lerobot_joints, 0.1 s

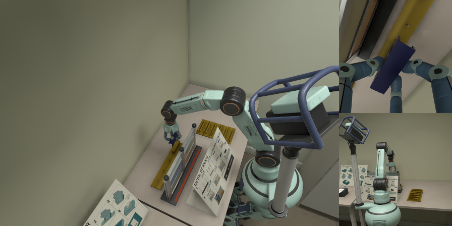R joints 5 20 91 1 59 5, 495 -46 200, 0 0 -100, 98 -19 0, 24, tips 0 -27 146, 13 9 144, -14 9 144. Torso joints 224. Base. Camera 213 721 1266, 24 -65 -72, -96 -27 -8
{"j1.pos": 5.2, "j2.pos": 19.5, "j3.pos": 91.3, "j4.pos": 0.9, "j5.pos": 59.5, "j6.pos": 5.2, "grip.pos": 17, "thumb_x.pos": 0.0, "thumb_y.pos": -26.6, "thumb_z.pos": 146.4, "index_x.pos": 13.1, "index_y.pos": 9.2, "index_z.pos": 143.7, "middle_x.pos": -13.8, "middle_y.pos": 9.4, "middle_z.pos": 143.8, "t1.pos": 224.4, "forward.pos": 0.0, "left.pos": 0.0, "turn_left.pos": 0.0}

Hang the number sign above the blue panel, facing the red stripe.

{"j1.pos": 0.6, "j2.pos": 16.6, "j3.pos": 89.7, "j4.pos": 0.3, "j5.pos": 64.4, "j6.pos": 10.0, "grip.pos": 6, "thumb_x.pos": 0.0, "thumb_y.pos": -7.4, "thumb_z.pos": 138.3, "index_x.pos": 11.1, "index_y.pos": -3.8, "index_z.pos": 139.7, "middle_x.pos": -11.8, "middle_y.pos": -3.6, "middle_z.pos": 139.7, "t1.pos": 224.4, "forward.pos": 0.0, "left.pos": 0.0, "turn_left.pos": 0.0}
